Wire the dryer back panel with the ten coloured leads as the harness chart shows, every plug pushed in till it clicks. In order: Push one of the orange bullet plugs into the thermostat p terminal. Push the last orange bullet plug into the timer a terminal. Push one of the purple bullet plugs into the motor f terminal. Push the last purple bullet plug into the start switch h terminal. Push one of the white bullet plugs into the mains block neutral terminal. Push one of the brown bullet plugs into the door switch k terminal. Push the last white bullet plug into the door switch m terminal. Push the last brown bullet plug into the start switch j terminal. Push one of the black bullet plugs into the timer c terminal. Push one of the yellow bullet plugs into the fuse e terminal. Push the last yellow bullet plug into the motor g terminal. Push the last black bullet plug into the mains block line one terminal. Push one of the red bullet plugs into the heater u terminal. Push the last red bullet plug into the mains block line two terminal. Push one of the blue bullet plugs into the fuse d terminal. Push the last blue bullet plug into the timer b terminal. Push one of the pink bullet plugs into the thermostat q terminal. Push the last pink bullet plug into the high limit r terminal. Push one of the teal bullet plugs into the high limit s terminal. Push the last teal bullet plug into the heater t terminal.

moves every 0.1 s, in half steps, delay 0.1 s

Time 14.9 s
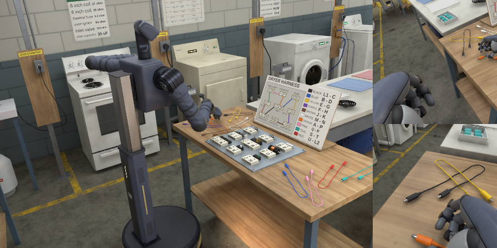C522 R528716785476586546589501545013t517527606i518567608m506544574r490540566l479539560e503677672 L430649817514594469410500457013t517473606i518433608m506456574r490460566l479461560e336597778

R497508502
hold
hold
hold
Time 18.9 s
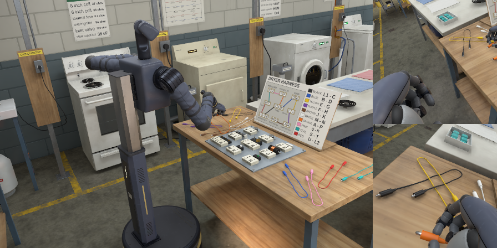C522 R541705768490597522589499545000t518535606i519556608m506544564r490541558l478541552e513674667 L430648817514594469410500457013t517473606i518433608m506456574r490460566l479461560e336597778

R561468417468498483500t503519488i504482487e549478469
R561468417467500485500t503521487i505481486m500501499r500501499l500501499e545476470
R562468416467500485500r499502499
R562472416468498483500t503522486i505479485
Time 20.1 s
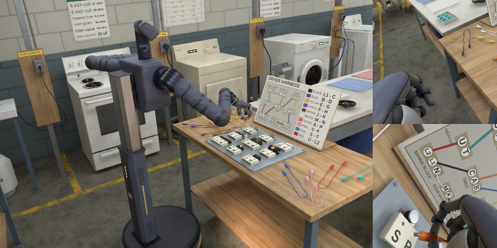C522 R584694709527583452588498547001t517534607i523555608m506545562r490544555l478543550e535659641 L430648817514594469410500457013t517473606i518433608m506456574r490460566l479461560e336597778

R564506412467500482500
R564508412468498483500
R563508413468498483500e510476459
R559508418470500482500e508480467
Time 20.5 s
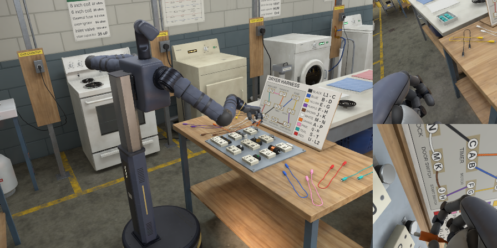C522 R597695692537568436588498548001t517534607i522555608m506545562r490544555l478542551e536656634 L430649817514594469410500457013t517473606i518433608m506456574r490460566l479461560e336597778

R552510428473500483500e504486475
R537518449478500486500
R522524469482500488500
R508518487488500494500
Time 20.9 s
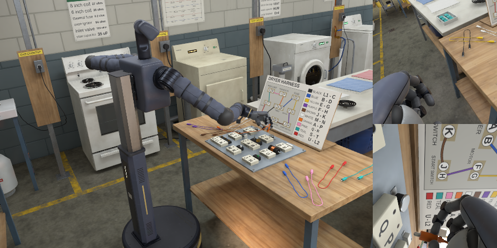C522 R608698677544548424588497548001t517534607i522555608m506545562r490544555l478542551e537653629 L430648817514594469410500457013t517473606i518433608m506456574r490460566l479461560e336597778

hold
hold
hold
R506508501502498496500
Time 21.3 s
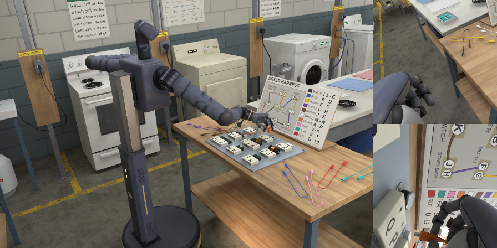C522 R608699676544546423588497548001t517534607i522555608m506545562r490544555l478542551e537653630 L430649817514594469410500457013t517473606i518433608m506456574r490460566l479461560e336597778

R511516502t502513493i499488493m500500501r500500501
R510520503502498496500
R507518503502500496500
hold
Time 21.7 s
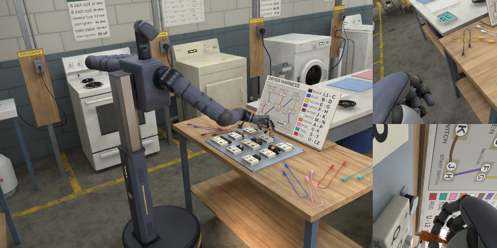C522 R610702677546546424587494549001t517534607i521555609m506545563r490544556l478542551e536655631 L430649817514594469410500457013t517473606i518433608m506456574r490460566l479461560e336597778

R500502500
hold
hold
hold
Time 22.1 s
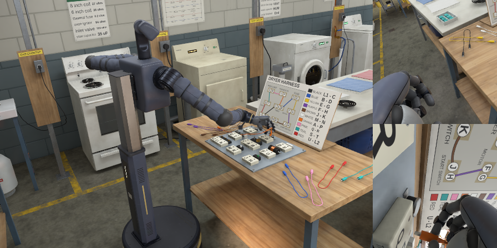C522 R610703677546546424587493549001t517534607i521555609m506545563r490544556l478542551e536655631 L430649817514594469410500457013t517473606i518433608m506456574r490460566l479461560e336597778

hold
R497502500
R497504500498500501500
R497504500
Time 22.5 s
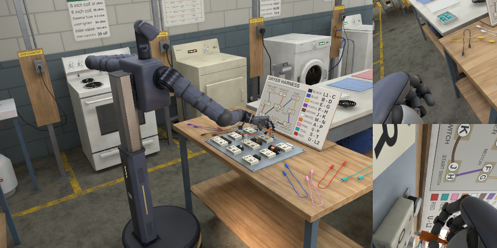C522 R610703677546546424587494549001t517534607i521555609m506545563r490544556l478542551e536655632 L430649817514594469410500457013t517473606i518433608m506456574r490460566l479461560e336597778

R498504501
R500506500
R500508500
R499508498
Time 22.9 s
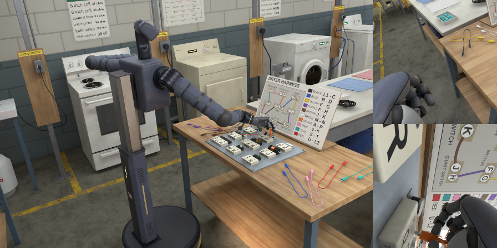C522 R610704677546545424587494549001t517534607i521555609m506545563r490544556l478542551e536656632 L430649817514594469410500457013t517473606i518433608m506456574r490460566l479461560e336597778

R499508498t502514492i501487491
R500506500t503517491i502485490
Rt503519489i502483488
Rt504521487i504481486
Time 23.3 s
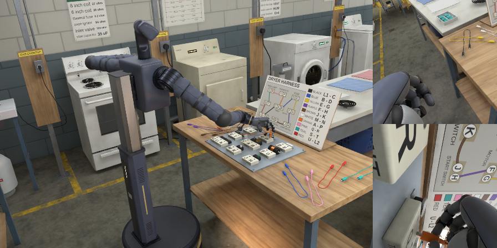C522 R609705677546546424587494549001t516535607i519555609m506545563r490544556l478542551e536656632 L430649817515594469410500457013t517473606i518433608m506456574r490460566l479461560e336597778

Rt505523485i505479484
Rt505525483i505477482
R498504501
R497504502
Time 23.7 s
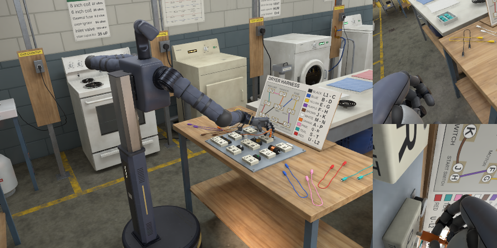C522 R609705677546545424587494549000t516535607i519555609m506545563r490544556l478542551e536656632 L430648817515594469410500457013t517473606i518433608m506456574r490460566l479461560e336597778

R496506505i505477481
R495508506
hold
R495510504500500500500
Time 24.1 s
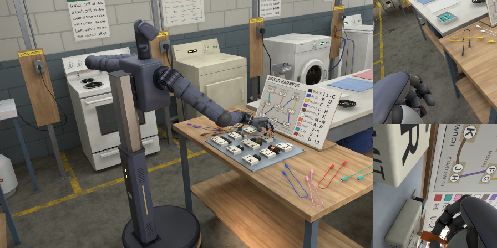C522 R609705677546545424587494549000t516535607i519555609m506545563r490544556l478542551e535656633 L430648817514594469410500457013t517473606i518433608m506456574r490460566l479461560e336597778

R495512504
R495514504
R495516504
R494518502
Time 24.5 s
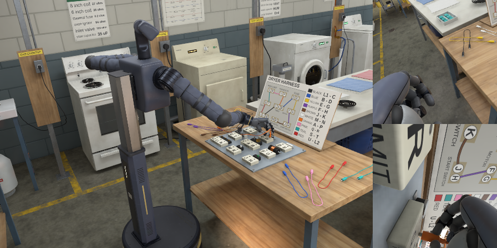C522 R609706677546545424587493549000t515536606i519555609m506545563r490544556l478542551e535657633 L430648817515594469410500457013t517473606i518433608m506456574r490460566l479461560e336597778

R494520502
R494522502
R494524502
R496524501
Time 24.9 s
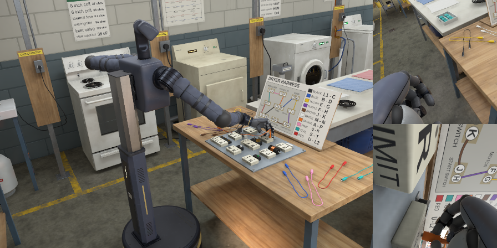C522 R608707677546545424587493549000t514536606i519556609m506545563r490544556l478542551e535657633 L430649817515594469410500457013t517473606i518433608m506456574r490460566l479461560e336597778

hold
hold
hold
R497512500t505519488i504481487
R500506500t502507497i501493497
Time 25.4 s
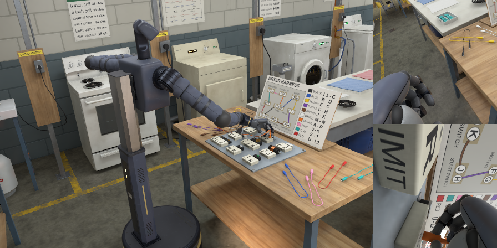C522 R608707677546545424587493548000t514536606i519556609m506545563r490544556l478542551e535657634 L429649817515594469410500457013t517473606i518433608m506456574r490460566l479461560e336597778

R502504499t500499500i500501500
R500502497t500498500i500502500
R500498497t500497500i500503500
Rt500496500i500504500
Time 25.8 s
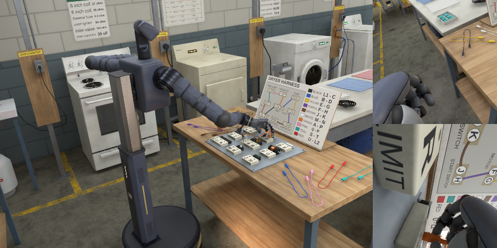C522 R608707678546545424587494549003t514534606i518558609m506545563r490544556l478542551e535657633 L430649817514594469410500457013t517473606i518433608m506456574r490460566l479461560e336597778

R502494499t501490500i499511499m500499505r500498503l500498504
R502494499t502494500i499509499m500498507r500499503l500499503
R500496500t502497500i499505499m500498507r500499505l501498506
Rt502501500m500500506r500499502l501500503
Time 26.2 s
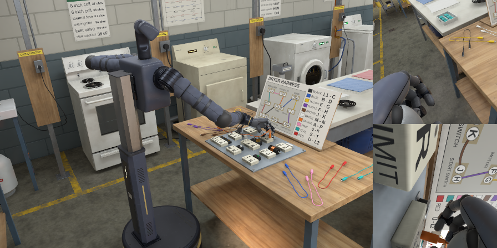C522 R608706677546545424587494549015t515526606i518568608m506543568r490542559l478540554e535657633 L430648817514594469410500457013t517473606i518433608m506456574r490460566l479461560e336597778

Rm500500505r500497504l500500503
Rr500498504l500500502
R498496501
R494478509
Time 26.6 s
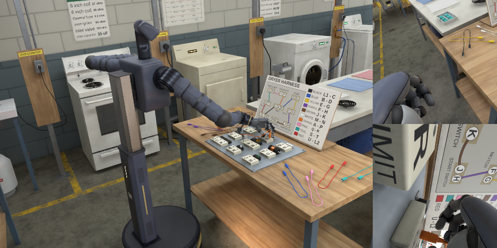C522 R608706677546545424587494549014t517527606i517567608m506543574r490540564l478540558e535657633 L430648817514594469410500457013t517473606i518433608m506456574r490460566l479461560e336597778

R487456519r500501502l501500501
R473432534508500504500e515482494
R458418545517498510500
R446422549527498517500
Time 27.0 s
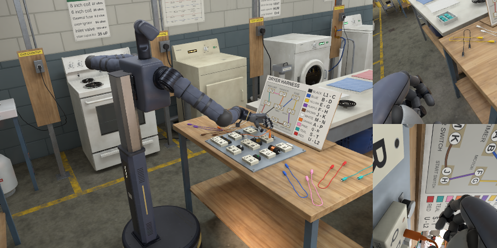C522 R604695683545550426587494549013t517527606i517567608m506543574r490540566l479540559e538654631 L430649817514594469410500457013t517473606i518433608m506456574r490460566l479461560e336597778

R436434548536500523500
R433450548540500525500
R433464548541500527500
R433476548541498527500e493508500
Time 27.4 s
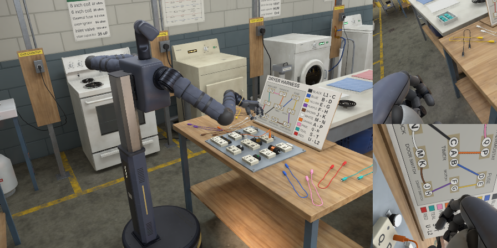C522 R590683694536574444587495549013t517527606i517567608m506543574r490540566l479540559e537654631 L430648817514594469410500457013t517473606i518433608m506456574r490460566l479461560e336597778

R435486547540498525500e490512500
R435494547542500524500e483520500
R435496547543500526500
R435498547541500527500
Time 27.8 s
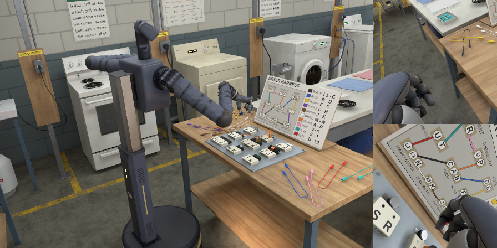C522 R575681706520594471588496548013t517527606i517567608m506543574r490540566l479540559e534658630 L430648817514594469410500457013t517473606i518433608m506456574r490460566l479461560e336597778

R437502546540500525500
R437506546542500524500
R436510544542500524500
R436516544542500524500
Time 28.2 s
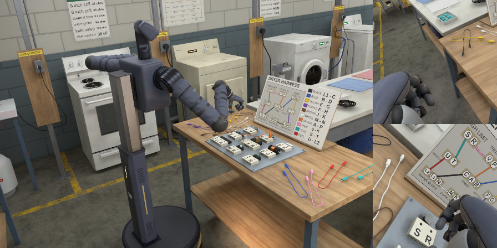C522 R560682717501600502588498547013t517527606i517567608m506543574r490540566l479540559e526665630 L430649817514594469410500457013t517473606i518433608m506456574r490460566l479461560e336597778

R437526546542500524500
R443550544539500524500
R454572538537502520500e437534474
R468586528528502515500e442526475
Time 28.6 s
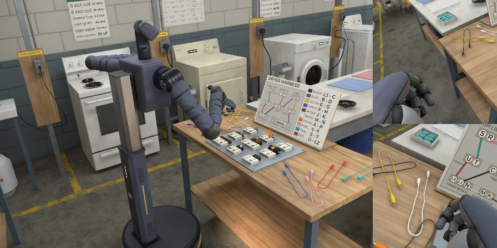C522 R546690728484593532588500547013t517527606i517567608m506543574r490540566l479540559e514673626 L430649817514594469410500457013t517473606i518433608m506456574r490460566l479461560e336597778

R484588516517500510500
R494576509512500506500
R496558505508500504500
R498532501
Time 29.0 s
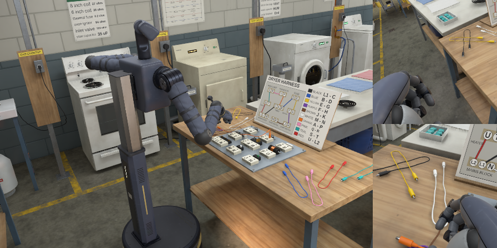C522 R542706732477587543589500546013t517527606i517567608m506543574r490540566l479540559e506676623 L430648817514594469410500457013t517473606i518433608m506456574r490460566l479461560e336597778

hold
R500500500
hold
R498502504
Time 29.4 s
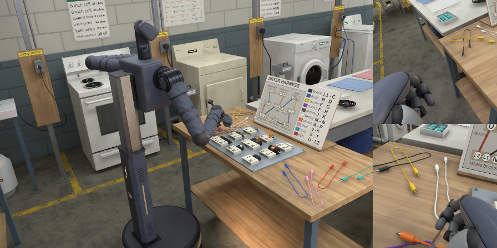C522 R542709732477587544589500546013t517527606i517567608m506543574r490540566l479540559e505676623 L430649817514594469410500457013t517473606i518433608m506456574r490460566l479461560e336597778

R490514524499502498500
R483530542
R482546543499502498500
R483550534
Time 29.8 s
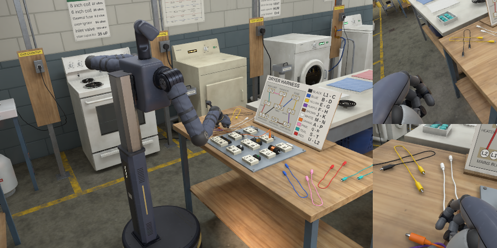C522 R539715740478587544589500545013t517527606i517567608m506543574r490540566l479540559e502680630 L430649817514594469410500457013t517473606i518433608m506456574r490460566l479461560e336597778

R491532519
R498510504
hold
Rt501504500i501496500
